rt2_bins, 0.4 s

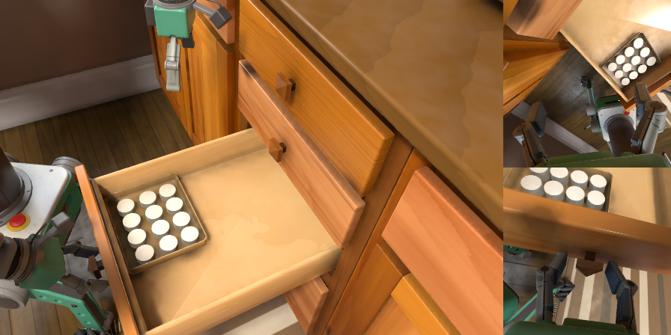R 337 -182 484, 55 33 -77, 52 -85 0, 60. L 457 117 724, 0 0 -100, 0 -100 0, 116. Camera 623 -512 1188, -3 65 -76, 100 8 4

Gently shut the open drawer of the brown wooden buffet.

0 148 141 129 128 128 128 209 128 128 128 128 128 128 0
